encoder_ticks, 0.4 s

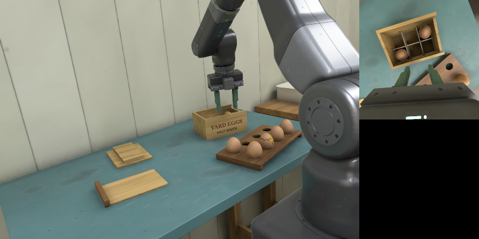R joints 16 46 79 -5 48 15, 583 -238 116, 9 -10 -99, -47 -88 4, 48. Torso joints 515. Base. Camera -143 460 405, 79 -53 -30, -59 -80 -11
2235,2567,2952,1990,2596,2213,48,515,0,0,2048

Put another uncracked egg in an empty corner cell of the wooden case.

2194,2497,3092,2021,2572,1897,48,515,0,0,2048
